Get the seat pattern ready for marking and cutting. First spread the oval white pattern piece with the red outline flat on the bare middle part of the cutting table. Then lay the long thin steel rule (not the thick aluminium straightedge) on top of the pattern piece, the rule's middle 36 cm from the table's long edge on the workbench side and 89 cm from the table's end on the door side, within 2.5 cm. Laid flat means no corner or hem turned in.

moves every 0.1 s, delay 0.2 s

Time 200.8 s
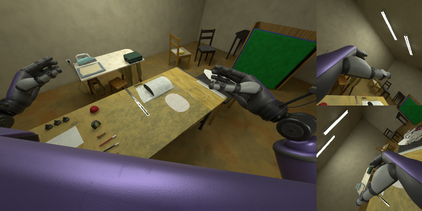C549 R574582372410496544543512589168t526481716i537682718m507683719r478684713l451681680e649661217 L356593396575508566562529427138t616448706i541281700m507287714r476300708l448316678e307599201 E508548

Lt472470482i501497495m500487487r498485486l494491489
Lt485490495r499489489l497494493
L501500500l498494492
L504507505499500502500
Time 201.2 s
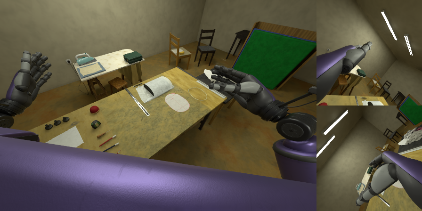C549 R574582372410496544543511589168t526481716i537682718m507683719r478684713l451681680e649661217 L356593396575508566562529427053t605322632i546250671m508237684r470254679l432291657e307599201 E508548

L508514511498499504500
L512522518497498506500
L515527522496497508500
L518531525495496509500
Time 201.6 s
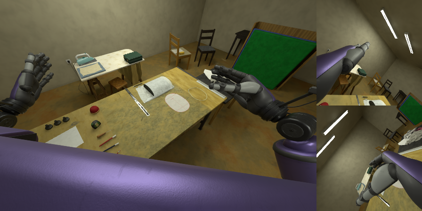C549 R574582372410497544543512589168t526481716i537682718m507683719r478684713l451681680e649661217 L358596399574511566561530426052t597318630i547249669m508231678r469247671l431289655e307602204 E508548

L518533526494496510500e524555543
L519535527494496511500e523549545
L518535528494496511500
L518536527494496511500
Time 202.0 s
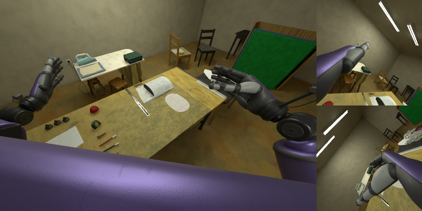C549 R574582372410497544543512589168t526481716i537682718m507683719r478684713l451681680e649661217 L365611410571524567559532426052t597318630i547249669m508231678r469247671l431289655e313618215 E508548

L518535527494496511500
R500499498 L518535526494496511500
L518534526494497511500
L517534526494497511500
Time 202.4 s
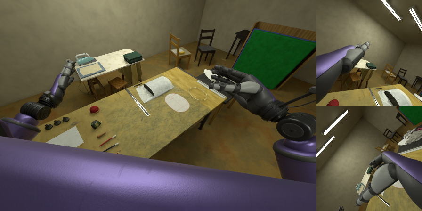C549 R574582372410497544543512589168t526481716i537682718m507683719r478684713l451681680e649661217 L373628423564540566556535425052t597318630i547249669m508231678r469247671l431289655e319631229 E508548

L517534526494497511500
L517535526494497511500e522519548
L516533526494498511500e520515549
L516533525494499511500e522514548
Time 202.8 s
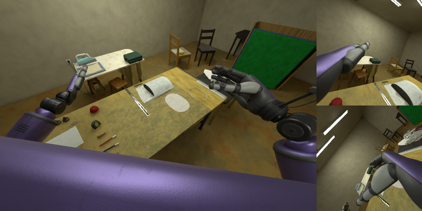C549 R574582372410497544543512589168t526481716i537682718m507683719r478684713l451681680e649661217 L380644435556555562552535422052t597318630i547249669m508231678r469247671l431289655e326639244 E508548

L516533524494499510500e524513548
L515532524494499510500e525512547
L515532524494499510500e526511547
L515532524494499510500e527509547
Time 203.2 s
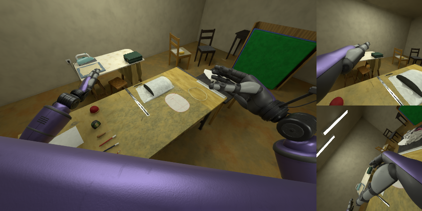C549 R574582372410497544543512589168t526481716i537682718m507683719r478684713l451681680e649661217 L387661447546569556547535419052t597318630i547249669m508231678r469247671l431289655e331642260 E508548

L515531524494499511500
L515530523494500510500
L515530523494500510500
L515530523494500510500
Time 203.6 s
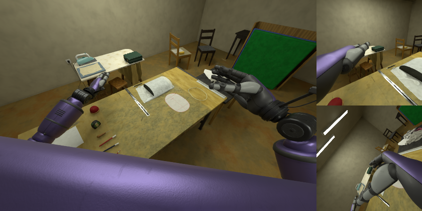C549 R574582372410497544543512589168t526481716i537682718m507683719r478684713l451681680e649661217 L392676457536581547542532415052t597318630i547249669m508231678r469247671l431289655e338644276 E508548

L515530523494501509500
L514529523495501509500
L514529523495501509500
L514529522495501509500
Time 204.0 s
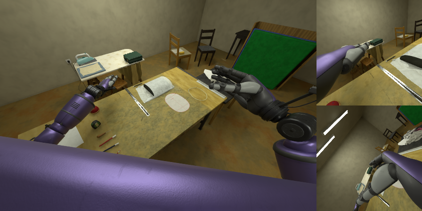C549 R574582372410497544544512589168t526481716i537682718m507683719r478684713l451681680e649661217 L397691467525590536535526410052t597318630i547249669m508231678r469247671l431289655e347644292 E508548

L514528522494501509500e539493545
L514529521494501509500e541490545
L512528520495502509500
L512528518495502508500
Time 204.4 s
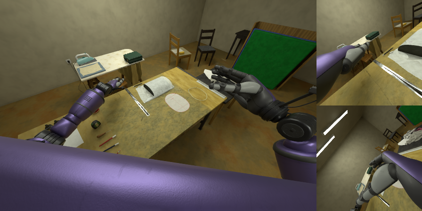C549 R574582372410497544544512589168t526481716i537682718m507683719r478684713l451681680e649661217 L402706476515596524529519406052t597318630i547249669m508231678r469247671l431289655e358641308 E508548

L510526516496501507500
L508523512497501506500
L505520508498501506500
L502514504500500505500
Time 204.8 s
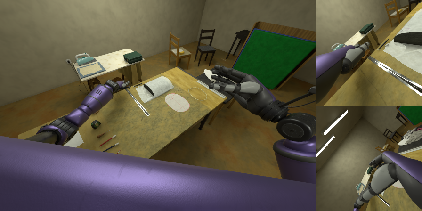C549 R574582372410497544544512589168t526481716i537682718m507683719r478684713l451681680e649661217 L406719484505599511524509403052t597318630i547249669m508231678r469247671l431289655e372636324 E508548

L502509500501500503500
L501504498
hold
hold
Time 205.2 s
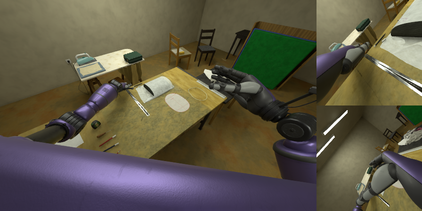C549 R574582372410497544543512589168t526482716i537682718m507683719r478684713l451681680e649661217 L407727486499600505522505403052t597318630i547249669m508231678r469247671l431289655e380633330 E508548

L500498499
hold
hold
hold
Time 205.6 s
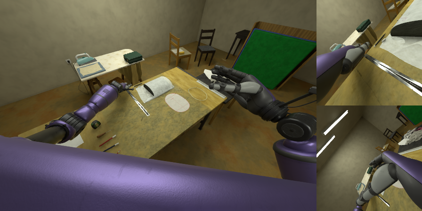C549 R574582372410496544543512589168t526481716i537682718m507683719r478684713l451681680e649661217 L407728487498600507522507403052t597318630i547249669m508231678r469247671l431289655e380634329 E508548

L500498498
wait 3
L500507499
L500516500
L500521499
L499520499
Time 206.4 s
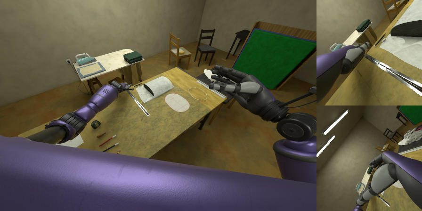C549 R574582372410496544543511589168t526481716i537682718m507683719r478684713l451681680e649661217 L407728487498600507522507403052t597318630i547249669m508231678r469247671l431289655e381634329 E508548

L498516498
L499513497
L500509498
L500507497
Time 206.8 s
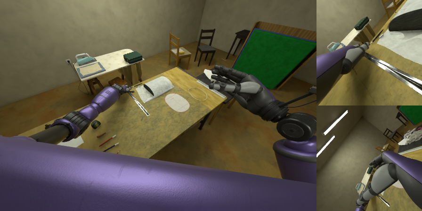C549 R574582372410497544543512589168t526481716i537682718m507683719r478684713l451681680e649661217 L407738487499600506521506402052t597318630i547249669m508231678r469247671l431289655e386634331 E508548

L502503493i500501502
L505501489
L507501488i500503504
L507501489
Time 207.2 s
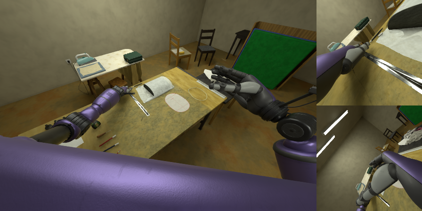C549 R574582372410496544543512589168t526481716i537682718m507683719r478684713l451681680e649661217 L407741487499600508522508403053t597318630i547247667m508231678r469247671l431289655e386636330 E508548

L507501489i501503503
L507501489
L507501489
L507502488m501502502
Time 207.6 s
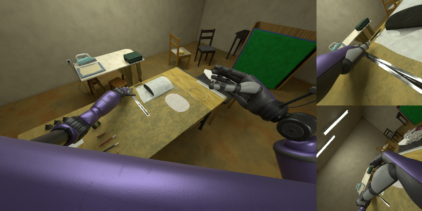C549 R574582372410496544543512590168t526481716i537682718m507683719r478684713l451681680e649661217 L410740483498600509522509403052t597318630i547249669m507231678r469247671l431289655e384639326 E508548

L508502488i500501502
L509503487m502505505e512494511
L508503488m502506507
L507503488i499500500m501506507
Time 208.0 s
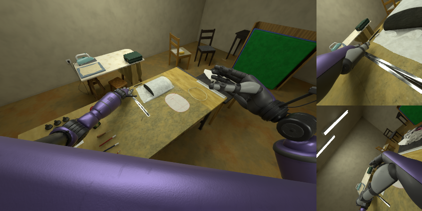C549 R574582372410496544543511590168t526481716i537682718m507683719r478684713l451681680e649661217 L413740479498599510523510403053t597318630i547250671m507228674r469247671l431289655e383642322 E508548

L510503484i500499499m501506507
L514503479i500499498m501506507
L519503472m501507508
L523504466m501507508
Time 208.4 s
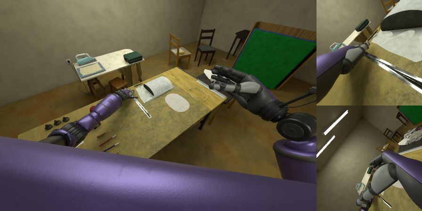C549 R574582372410496544543511590168t526481716i537682718m507683719r478684713l451681680e649661217 L417740474498599510522511403053t597318630i547250671m508229675r469247671l431289655e381644318 E508548

L528505462
L530505460
L530505459
L530505459e511506496
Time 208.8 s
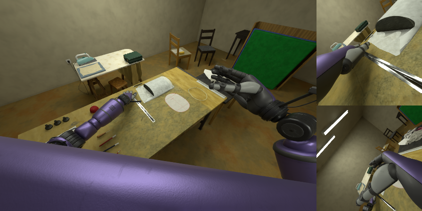C549 R573582372410496544543511590168t526481716i537682718m507683719r478684713l451681680e649661217 L426740462498599512523512403052t597318630i547249669m508232678r469247671l431289655e379651309 E508548

L530505459e511505497
L530505458e513506497
L530505458
L531505458m500504505
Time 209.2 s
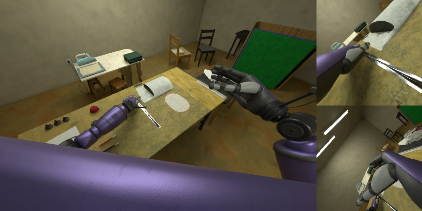C549 R573582372410496544543511590168t526481716i537682718m507683719r478684713l451681680e649661217 L439740445498599512523513403051t597318630i547249669m508232679r469247671l431289655e379657298 E508548

L531505458
L531505458
L530504459e516505498
L530505459
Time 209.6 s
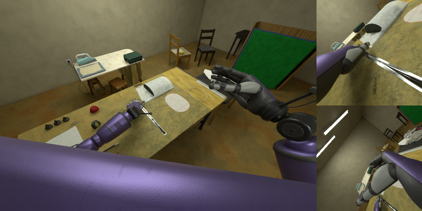C549 R574582372410496544543511590168t526481716i537682718m507683719r478684713l451681680e649661217 L452740428498599512523512403052t597318630i547249669m507231678r469247671l431289655e381662289 E508548

L531505458
L531505458m501506506
L531505458
L531504458e519505497
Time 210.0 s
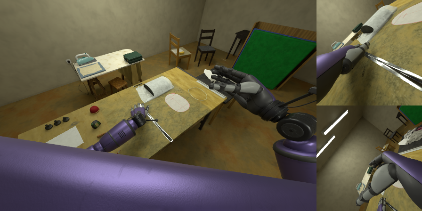C549 R574582372410496544543511590168t526481716i537682718m507683719r478684713l451681680e649661217 L463740414498599512523512403052t597318630i547249669m507231677r469247671l431289655e385667280 E508548

L530505458m502506507
L530505459
L529505460
L526504463
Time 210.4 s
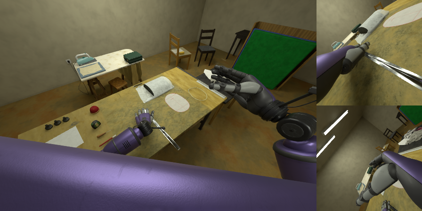C549 R574582372410496544543511590168t526481716i537682718m507683719r478684713l451681680e649661217 L477740395498599512523512403052t597318630i547249669m507231678r469247671l431289655e391670272 E508548

L522505468m501507508
L518505474e515501504
L514504480
L509504486m501508509
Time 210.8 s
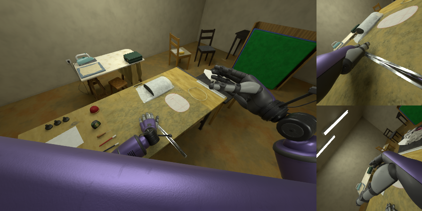C549 R574582372410496544543511590168t526481716i537682718m507683719r478684713l451681680e649661217 L488740380498599512523512403052t597318630i547249669m508231677r469247671l431289655e397673264 E508548

L504505492
hold
hold
hold
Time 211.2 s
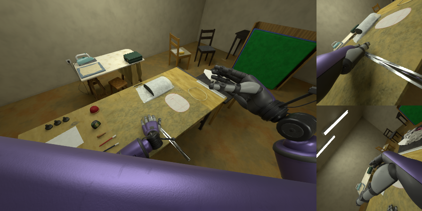C549 R574582372410496544543511589168t526481716i537682718m507683719r478684713l451681680e649661217 L492740375497599512523512403052t597318630i547249669m508231677r469247671l431289655e399674262 E508548

L500501498m501509509
L500497498m501509510
L500493499
L499489500
L499475501m501505505
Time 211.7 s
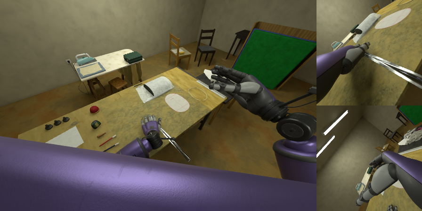C549 R574582372410496544543512589168t526481716i537682718m507683719r478684713l451681680e649661217 L492739375498599511522511403051t597318630i547249669m508233680r469247671l431289655e399673262 E508548

L499460503e507497522
L499448508m500495495e508496528
L498447512m499493492
L497455516m499494493
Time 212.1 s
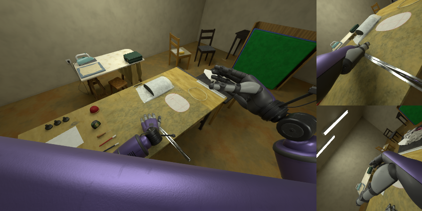C549 R574582372410496544543511590168t526481716i537682718m507683719r478684713l451681680e649661217 L492729375499600509522509403048t597318630i547249669m509240687r469247671l431289655e399673265 E508548

L497467515
L498481510
hold
hold
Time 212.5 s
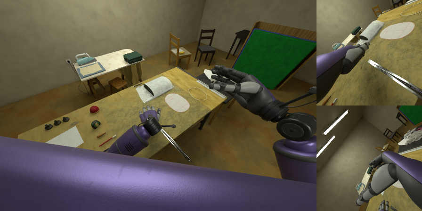C549 R574582372410496544543512589168t526481716i537682718m507683719r478684713l451681680e649661217 L491710381499600507522507403051t597318630i547249669m508232679r469247671l431289655e401672272 E508548

hold
hold
hold
L499500499
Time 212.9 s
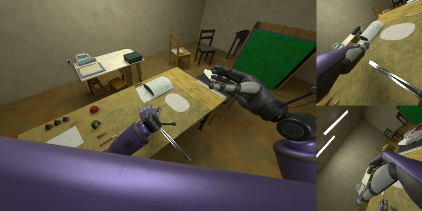C549 R574582372410496544543512589168t526481716i537682718m507683719r478684713l451681680e649661217 L491709382499600507522507403052t597318630i547249669m508232679r469247671l431289655e402671274 E508548

hold
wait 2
Lt505503501i498503503m500502502
Lt531531519i493514516m498530523r500515514l500501500
Lt537580550i486537533m498623538r504584541l503534521
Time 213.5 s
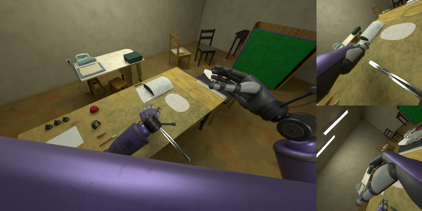C549 R574582372410496544543512589168t526481716i537682718m507683719r478684713l451681680e649661217 L491709382498600507522507403052t597318630i547249669m508232679r469247671l431289655e402671274 E508548

Lt501628576i484554539m502676482r510658507l519604518
Lt426650568i487551530m505643429r512655437l530633466
Lt404617536m505562425r508587407l522594430
Lt423565507i498513505l517532441
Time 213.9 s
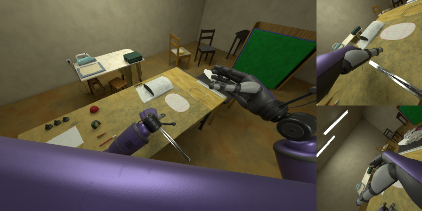C549 R574582372410496544543512589168t526481716i537682718m507683719r478684713l451681680e649661217 L491709382499600506522506403046t633397682i533286702m505362712r474343710l439337681e402671274 E508548

Lt467528495m500503488l506502473
Lt486511497m500500492r500500495l503500490
Rt506503501i500504499 Lr500500498l501498495
Rt553536503i502517493m500513499r500504499 Ll501500497
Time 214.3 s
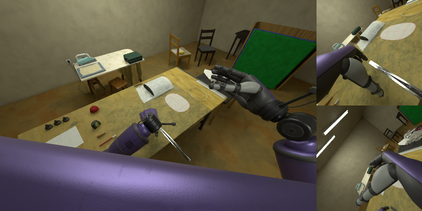C549 R574582372410496544543512589168t526481716i537682718m507683719r478684713l451681680e649661217 L491709382498600507522507403117t532514718i526317717m510425636r482430617l461433610e402671274 E508548

Rt596588483i505543476m500532494r498521493l496506496
Rt593634448i508553465m500558480r496536485l489517488
Rt531649420i507546464m501566465r493550472l483530474
Rt473613432i505529473r493545468l483532470
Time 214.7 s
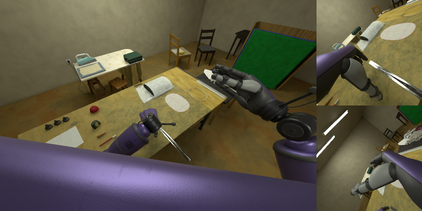C549 R574582372410496544543512589155t585519718i539701711m507699718r478691711l450682680e649661217 L491709382498600507522507403122t527519716i526317717m510424631r482430615l463432604e402671274 E508548

Rt459560464i502514486m501521481l489519480
Rt481517491i501508491m500507492r498513487
Rt491505499i501509489l498504495
R499502499501500499500i501507491l499504495 L501499498500501500500t500487502i500514502
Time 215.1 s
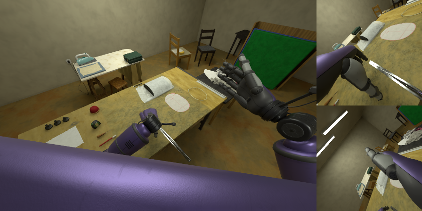C549 R574582372410496544543512589051t606676633i546743680m508765683r470749676l432713653e649661217 L491709382498600507522507403122t527519716i526317717m510424631r482430615l463432604e402671274 E508548

R497509502501500497500t496503498i501507491r500501499 L503498497499502500500t500482501i500519502
R494518505501500494500t501500499l500503496 L505496496499504500500t500484501i500516501
R491525509501500492500t502500499l500500499 L507495494499506500500t499489500i500512500
R490532511501500490500t499500499 L508494492498507501500t499487500i500512500
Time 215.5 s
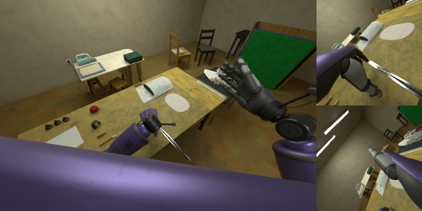C549 R573584373410498544543510590050t598681631i546746676m508768679r469753671l430715650e649661217 L491709382499600506520507402103t527507718i526331719m510424631r482430615l463432604e402671274 E508548

R490537511501500489500t499501499 L510493491498507500500t500487500i500512500e501496515
R491540512501500487500t499500500 L511493491498508500500t500489500i500512500
R491541513501500487500t500501500 L511494491498509500500t500489500i500512500
R491540513501500487500t499500500 L511494491497508499500t500490500i500512500
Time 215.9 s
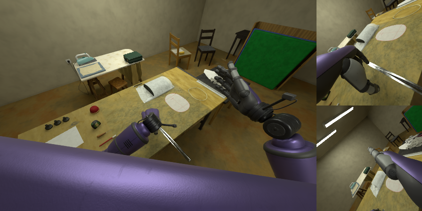C549 R569598378410510543543501590050t600681630i546746676m508768679r469754671l430715649e651660217 L495706379498600504511505401078t526490718i526348719m510424631r482430615l463432604e400671276 E508548

R492541513500499487500 L511494491497508499500t500490500i500512500
R494540512500499486500 L511494490498509500500t500490500i500512496
R495540512501499486500 L511495490498509500500t500490500i500512489
R496540512501499487500 L511496490498508499500t500490496i501512482
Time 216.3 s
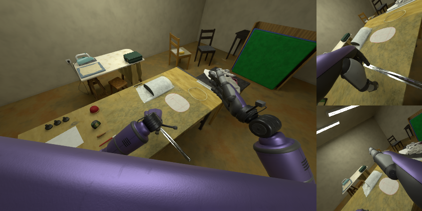C549 R565617384413525541540490591050t598681630i546746676m508768679r469754671l430715649e654659218 L500704375499600501498501400058t526477718i526363719m510424631r482430615l463432604e400670279 E508548

R497539512500499487500 L512495490498508499500t500491490i502510484
R498538513501499487500 L512495490498508499500t501492486i501504491
R499538512501498486500 L512496490499509499500t500497492i501503497
R500538512501498486500 L511497490499509499500t500498496
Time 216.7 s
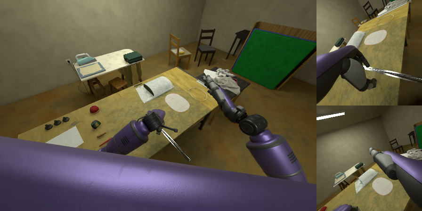C549 R563635390417541539534481592049t598682630i546746676m508768679r469754671l430715649e657656222 L505702371498600499485499401036t527464713i528380701m510424631r482430615l463432604e399669281 E508548

R501536512501498487500e506493526 L511497490499508499500t501496494
R501537512500498487500e505493527 L512497489499508498500t502495491
R502536512500497487500 L512498489498509498500t502495493
R502535512501497487500 L512499489499509499500t500498499i500501499m500500499
